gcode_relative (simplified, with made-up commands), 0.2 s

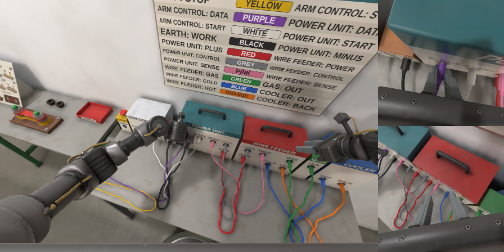R 433 -412 316, 51 28 -81, 47 -88 0, 34. L 597 14 133, 47 -15 -87, -31 -95 0, 15. Base. Head 0 51. Camera 123 1 820, 63 0 -78, 0 -100 0

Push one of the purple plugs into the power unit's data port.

T2 G91 G1 X2.2 Y-1.4 Z0.1 A0.0 B0.0 C0.0 S0.3
